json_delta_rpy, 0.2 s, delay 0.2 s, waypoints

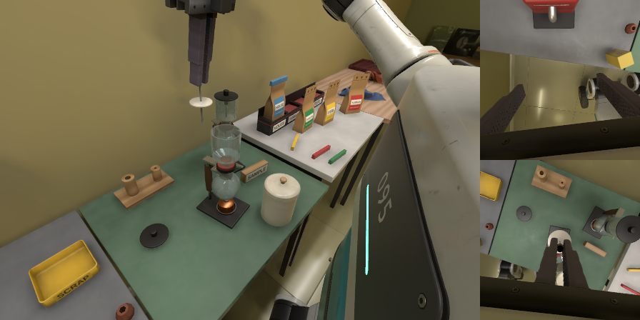R 470 -225 378, 16 -1 -99, -7 -100 0, 10. L 387 346 246, 0 0 -100, 0 -100 0, 128. Base. Camera 203 157 523, 32 -73 -61, -90 -43 4

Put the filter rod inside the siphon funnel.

{"right": {"position": {"x": -58.8, "y": 0.4, "z": 9.5}, "rotation": {"roll": 0.1, "pitch": 0.5, "yaw": 3.1}, "grip": 0.00}, "left": {"position": {"x": 0.0, "y": 0.0, "z": -0.5}}, "base": {"forward": 0.2, "left": 0.2, "turn_left": 0.0}}
